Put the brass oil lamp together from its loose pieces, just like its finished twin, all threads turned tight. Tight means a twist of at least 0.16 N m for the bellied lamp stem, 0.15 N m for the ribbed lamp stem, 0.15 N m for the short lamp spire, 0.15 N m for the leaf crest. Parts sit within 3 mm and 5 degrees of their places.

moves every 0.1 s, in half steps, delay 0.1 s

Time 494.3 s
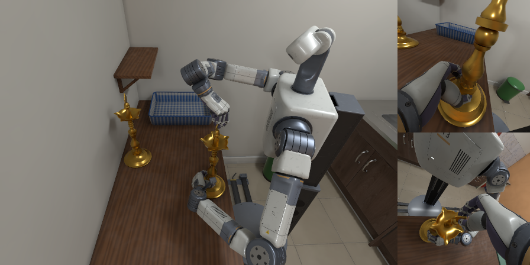C540 R526628419500600500590500457003t515541625i524558626m506558626r490541566l479539560e526607498 L525718418561564547554510416040t515480624i524422625m506428626r490457556l478458551e559672315

Rt504528485i497483493m499484491r500500497l500500497
Rt504532483i496481492m499482490l501500497
Rr500500497l501500497
Rt504530483r500500497
Rl500500498
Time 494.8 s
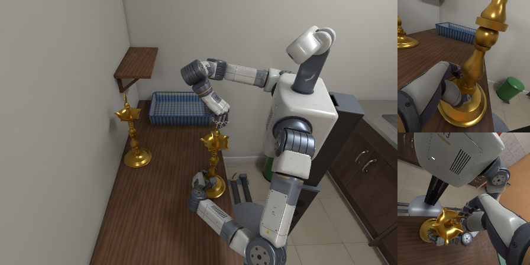C540 R526628420500600500591500457000t514543623i522557625m504557625r490540562l479539555e526607498 L525718418561564547554510416040t515480624i524421625m506428625r490457556l478458551e559672315

Rr500500497l500500498
hold
Ri498481492r500501497l500501498
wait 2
Rr499501498l500501499
hold
Lt507468491i499517496m499516494
R495500498500504500500
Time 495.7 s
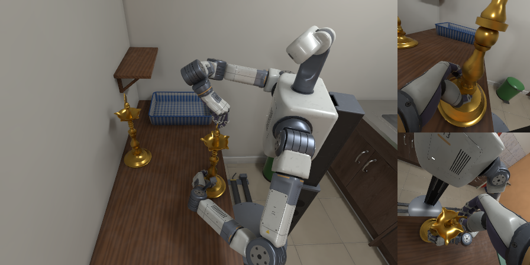C540 R526628420500600500591500458000t515543623i523556626m504557625r490542557l478541552e526607498 L526718418561564547554510416040t515480624i524421625m506428625r490457556l478458551e559672315

R495500498500512500500t504530484r500501499l500501499
R496500500500520500500
R496500500498524501500
R496500500498526501500e506494528
R495500498500526500500
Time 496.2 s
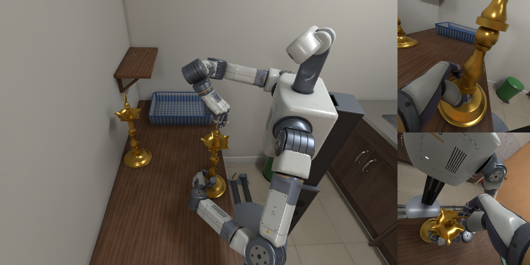C540 R526628420500600500584500446000t513542623i523555625m504557625r490543556l478542551e527607502 L526718418561564546554510416041t516481624i524422625m507428625r490457556l478458551e559672315

R493500499500526500500
R493500499500520500500
R493500499498514501500
R495500498498510501500t506531483i497485493m501480489
R495500498500510500500
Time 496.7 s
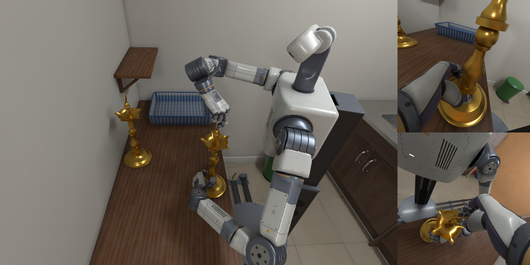C540 R526628420500600500574500433000t512542623i523554625m504558626r490543556l478542551e528606506 L526718419561564546554509416041t516481624i524422625m507428625r490457556l478458551e559672315

R495500498500510500500
R493500499500512500500
R493500499500516500500
R493500499500522500500
R493500499498526501500
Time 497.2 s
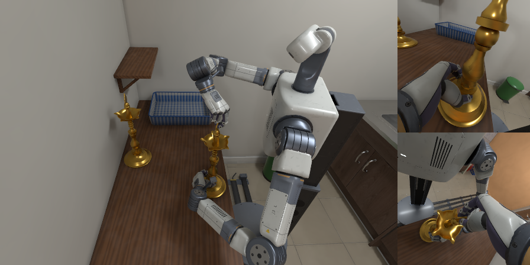C540 R526628419500600500567500426000t513542623i524553625m507559626r490543556l478542551e529606509 L526718419561564546554509416041t516481624i524422625m507428625r490457556l478458551e559672315

R496500500500528500500t507531483e511490528
R494500501500528500500 Lt505467491
R493500499500526500500
R493500499500520500500t509531483i497488494
R493500499500514500500
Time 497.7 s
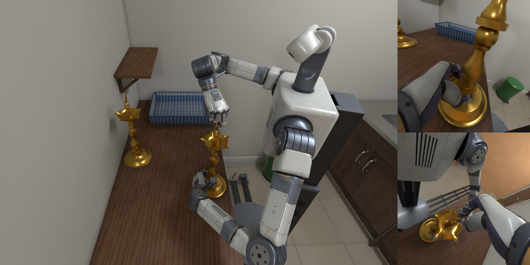C540 R526628420500600500550500414000t512542623i524552624m507559626r490543556l478542551e531604514 L526718419561564546553509416041t516481624i524422625m507429625r490457556l478458551e559672315

R493500499500510500500
R493500499500510500500
R493500499500510500500
R493500499500510500500
R493502499500510500500t510532482
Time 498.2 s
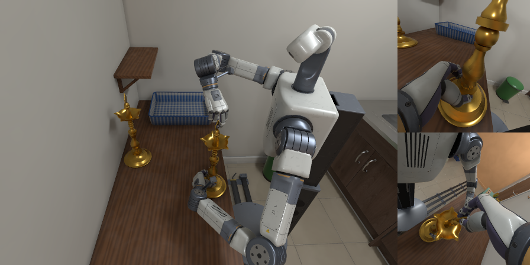C540 R526628419500600500542500409000t512542623i524552624m507559626r490543556l478542551e532603516 L526718419562564546553509416041t516481624i524422625m507429625r490457556l478458551e559672315

R493502499500510500500
R493502499500510500500
R493502499501510502500e506486508
R491502500501512502500
R491502500500512500500
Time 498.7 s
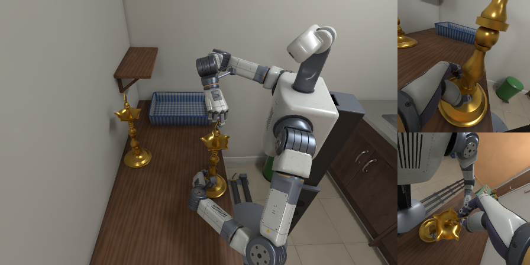C540 R526628419500600500535500406000t513542623i524552624m507559626r490543556l478542551e533601517 L526718419562564546553509416041t516481624i524422625m507428625r490457556l478458551e559672315

R492502502499510498500t511532482m498478488
R494502501500510500500
R493502499500510500500
R493502499500510500500
R491502500500510500500
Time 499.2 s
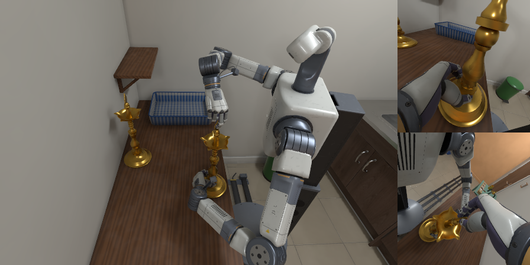C540 R527628419500600500528500404000t512541623i524552624m505559626r490543556l478542551e534601519 L526718419562564546553509416041t516481624i524422625m507428625r490457556l478458551e559672315

R491502500500512500500
R491502500500518500500t512533482
R491502500500524500500
R491502500500528500500
R491502500500528500500
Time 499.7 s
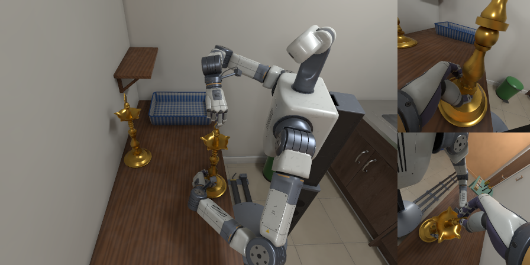C540 R526628419500600500515500401000t512541623i524552624m505559626r490543556l478542551e535598521 L526718419562564546553509416041t516481624i524422625m507428625r490457556l478458551e559672315

R491502500500528500500
R496502500500496500500t513533482 L496502500500500500500
Lt504467490m498515495
hold
hold
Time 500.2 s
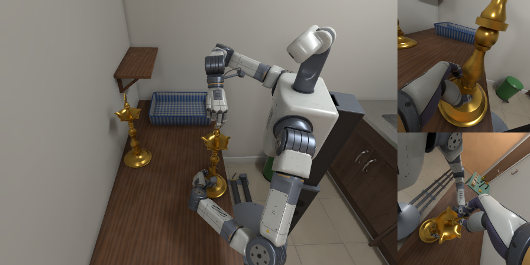C540 R527628419500600500511499401000t513541623i524552624m505559626r490543556l478542551e536598522 L526718419562564546553510415041t515481624i524422625m506428625r490457556l478458551e559672315

L496502500
R491502500
R488502499500510500500
R487502500500520500500
R489502501500526500500
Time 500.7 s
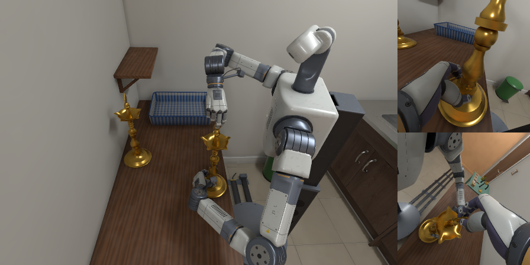C540 R526628419500600500507500400000t513541623i524552624m505559626r490543556l478542551e536597522 L526718419562564546553510416040t515480624i524422625m506428625r490457556l478458551e559672315

R496502500500500500500t513533481 L497502499500500500500
hold
hold
hold
hold
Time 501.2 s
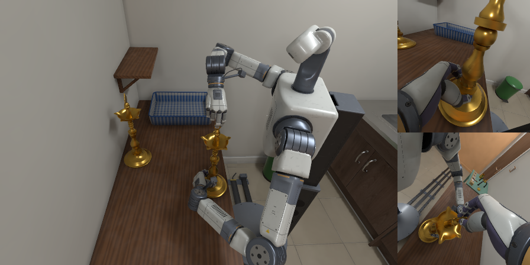C540 R527628419500600500506500400000t514541623i524552624m505558626r490543556l478542551e536597522 L527718419562564546552510415040t515480624i524422625m506428625r490457556l478458551e559672315

R497502499500500500500
hold
hold
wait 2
R490500498t507518493i498493498m500489495 L493500499t503483497i499509499m500508498
Rt500501500i500499500m500499500 Lt500501500i500501500m500501500
